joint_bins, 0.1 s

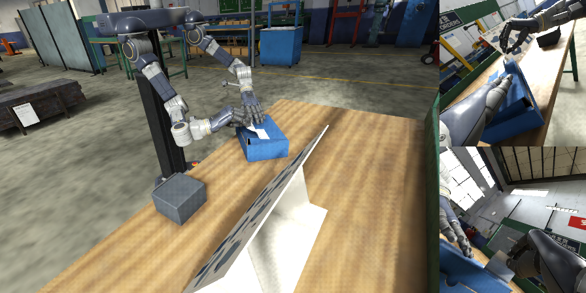R joints 1 34 47 64 -106 86 88, 617 -234 152, 64 60 -48, 35 33 88, 0, tips 15 41 124, 21 52 125, 4 52 125, -13 50 121, -28 49 109. L joints 22 50 -76 82 46 -47 12, 533 -66 60, 5 -22 -97, -72 67 -19, 31, tips 55 -104 74, 27 -144 96, 4 -155 100, -18 -145 98, -39 -119 90. Torso joints 577. Base. Camera 965 -902 521, -49 69 -53, 84 54 -8

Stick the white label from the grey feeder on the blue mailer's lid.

127 127 126 130 124 125 130 1 128 128 128 128 128 128 128 128 128 128 128 128 128 128 128 127 126 126 128 118 129 130 79 128 128 128 128 128 128 128 128 128 128 128 128 128 127 127 128 128 128 128
